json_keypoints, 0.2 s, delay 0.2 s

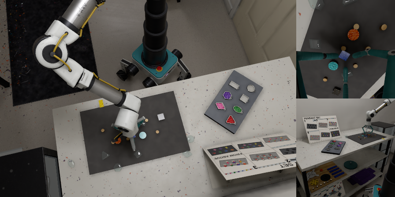R 335 -564 13, 0 0 -100, -82 57 0, 46, tips 0 -29 168, 25 15 168, -26 15 167. Base. Camera 544 -661 1242, -21 22 -95, 74 67 -1
{"arm": {"points": [335.5, -564.0, 133.4, 362.4, -582.7, 13.3, 308.1, -545.0, 13.4], "thumb": [0.0, -29.3, 167.8], "index": [25.4, 14.5, 167.7], "middle": [-25.9, 14.9, 167.5]}, "base": [0.0, 0.0, 0.000]}

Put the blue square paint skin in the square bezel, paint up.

{"arm": {"points": [337.0, -564.1, 113.5, 364.0, -582.9, -6.5, 309.6, -545.0, -6.4], "thumb": [0.0, -29.3, 167.7], "index": [25.1, 14.3, 167.6], "middle": [-25.9, 15.0, 167.3]}, "base": [0.0, 0.2, 0.000]}
